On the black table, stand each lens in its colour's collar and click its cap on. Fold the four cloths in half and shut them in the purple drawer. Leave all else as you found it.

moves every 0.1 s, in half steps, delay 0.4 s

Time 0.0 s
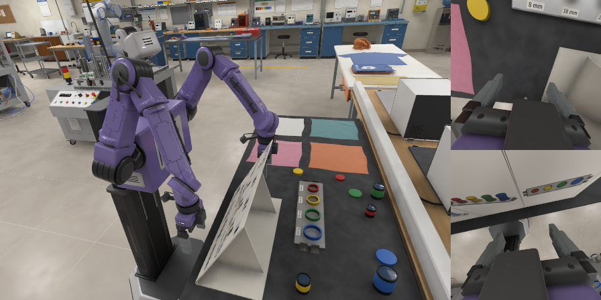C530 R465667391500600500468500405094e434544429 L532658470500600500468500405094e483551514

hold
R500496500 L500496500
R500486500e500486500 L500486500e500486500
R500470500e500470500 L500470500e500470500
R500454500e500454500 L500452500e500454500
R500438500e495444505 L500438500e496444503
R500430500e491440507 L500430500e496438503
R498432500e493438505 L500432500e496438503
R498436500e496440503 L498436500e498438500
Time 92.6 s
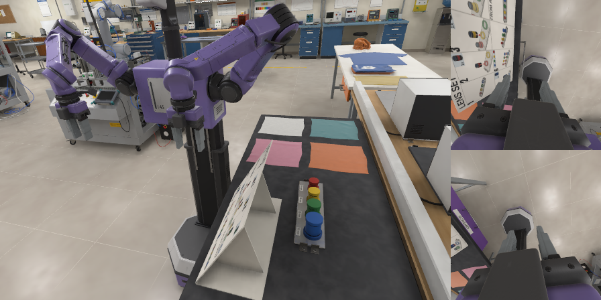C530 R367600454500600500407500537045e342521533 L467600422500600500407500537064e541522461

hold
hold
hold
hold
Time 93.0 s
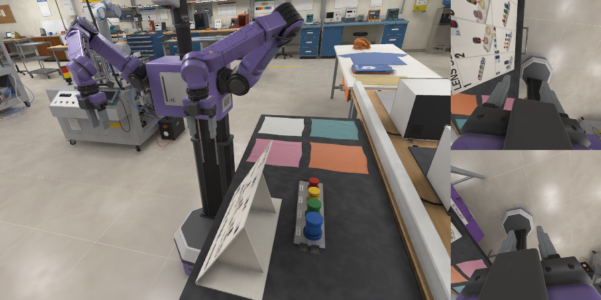C530 R376600474500600499407500537045e348521549 L476600443500600499407500537064e548522478

hold
hold
hold
hold
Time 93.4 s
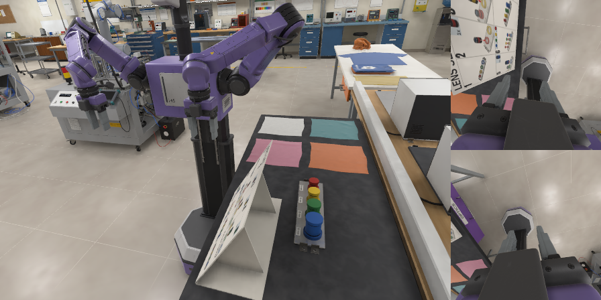C530 R376601472500600500407500536045e348521548 L477601441500600500407500536064e549522479

hold
hold
B500500500
R500506500 L500506500
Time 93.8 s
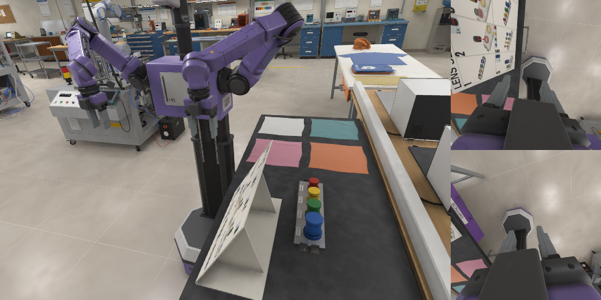C530 R376600473500600500407500537045e348521549 L477600442500600500407500536064e548522479

R500518500e500518500 L500518500e500518500
R500536500e500536500 L500536500e500536500
R500556500e500552500 L500556500e500552500
R500566500e500560498 L500566500e500560498
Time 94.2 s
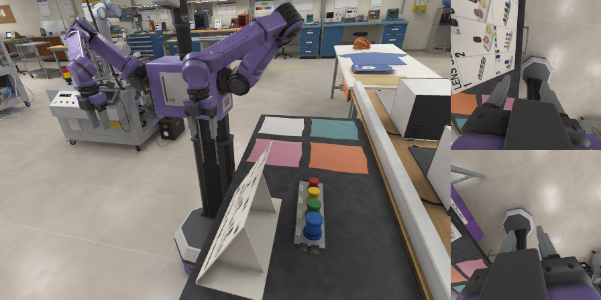C530 R376600473500600500407500537045e348521549 L476600442500600500407500536064e548522478

R500570500e499562496 L500570500e499562496
R500568500e500562498 L500568500e500562498
R500564500e500562500 L500564500e500562500
R500562500e500562500 L500562500e500562500
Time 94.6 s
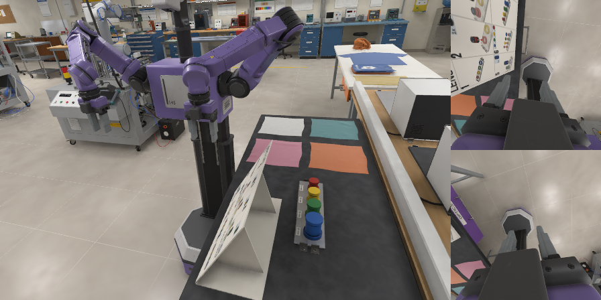C530 R376605473500600500407500537045e348525549 L476604442500600500407500536064e548526478

R500558500e500562500 L500560500e500560500
R500554500e500560502 L500554500e500560502
R500542500e501556506 L500542500e503556506
R500526500 L500526500
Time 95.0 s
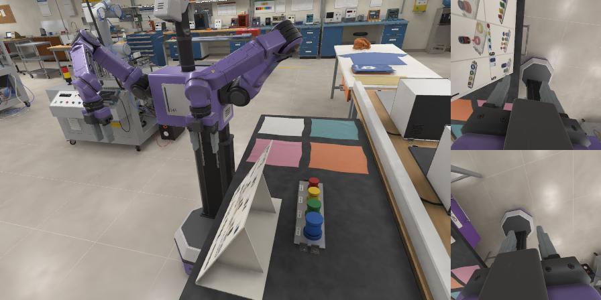C530 R376615473500600500407500537045e348534548 L476615442500600500407500536064e548535478

hold
hold
hold
hold
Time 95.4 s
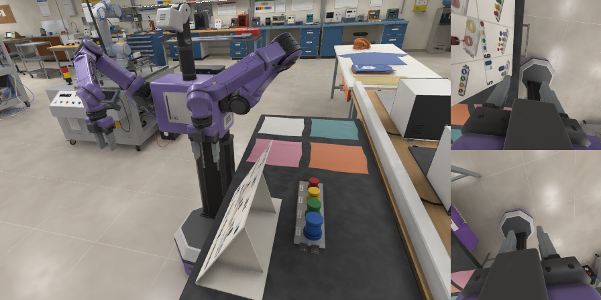C530 R376624473500600500407500537045e348544548 L476624442500600500407500536064e548544478

R530528486497500490500
R558554470494498483500
R585576458490498475500
R596584450490498469500e488534425
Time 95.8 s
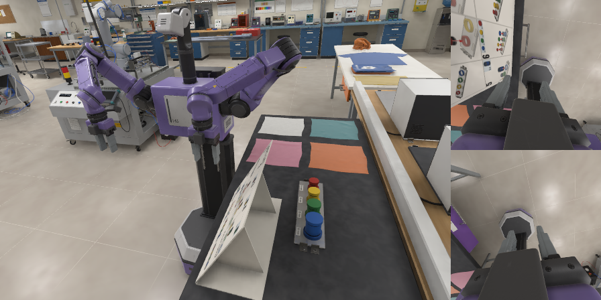C530 R376625473500600500407500537045e348546549 L476625442500600500407500536064e548547478

R600586450489498467500e487542421
R600588450489498467500e488548417
R600586450487498467500
R602586449487498467500
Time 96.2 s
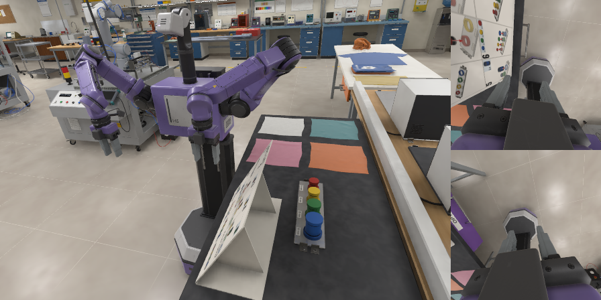C530 R382631470506600498407507536045e348547544 L476625442500600500407500536064e548547478

R602586447487498467500
R602586449487496467500
R600586450487498467500
R600586450487498467500e507588418
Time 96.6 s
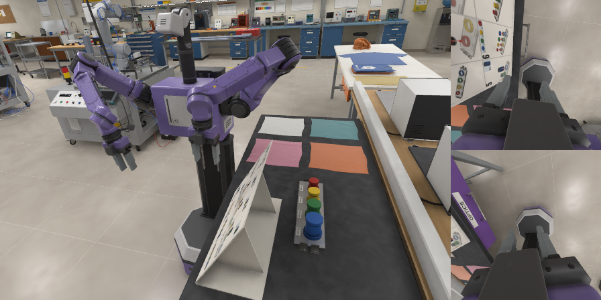C530 R397644462522597493409523534045e347554531 L476625442500600500407500536064e548547478

R600584450487498467500
R600584450487498465500
R600584450487498465500
R600584448487498467500
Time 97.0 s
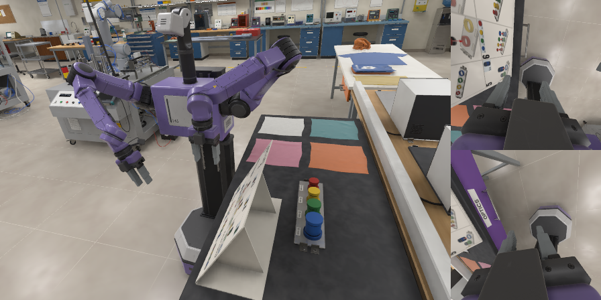C530 R412657454538592488414540531045e348562518 L476625442500600500407500536064e548547478

R600584448487498467500
R600584450487498467500
R598584450487500467500
R598584450487500467500
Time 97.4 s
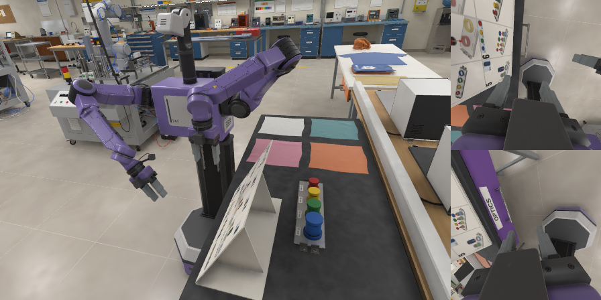C530 R427670447553583484421555527045e350577506 L476625442500600500407500536064e548547479

R596584450487500467500
R592580453490500469500
R566560465491500477500
R539536478
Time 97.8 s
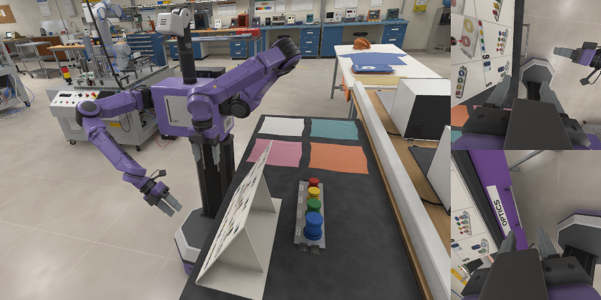C530 R442683439566572480431569522045e354598498 L476625442500600500407500536064e548547479

hold
hold
hold
hold
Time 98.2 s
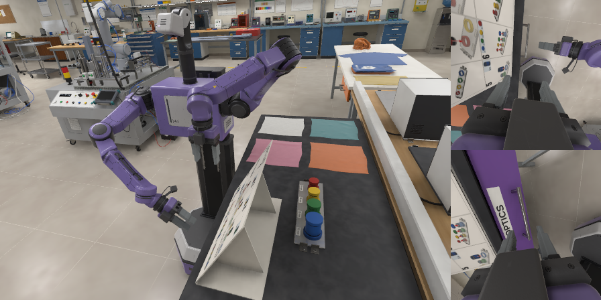C530 R456694432577560477443580518045e362622497 L476625442500600500407500536064e548547479

R521518493500500500490e524522499
R545534488
R564550483
R572554480
